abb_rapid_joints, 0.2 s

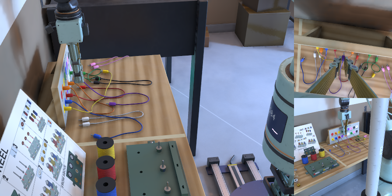R joints 18 48 94 0 39 -19, 823 -258 111, -1 0 -100, 3 -100 0, 11. Torso joints 160. Base. Camera 649 901 766, -6 -83 -56, -100 9 -2
MoveAbsJ [17.9,47.8,94.1,-0.3,38.8,-19.2], vmax, fine, tool0;
g_MoveTo 10.9;
Set_torso [159.9];
Set_base [0.0,0.0,0.0];

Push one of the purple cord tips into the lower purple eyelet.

MoveAbsJ [17.8,49.5,94.4,-0.3,36.0,-19.2], vmax, fine, tool0;
g_MoveTo 0.2;
Set_base [0.0,0.1,0.0];
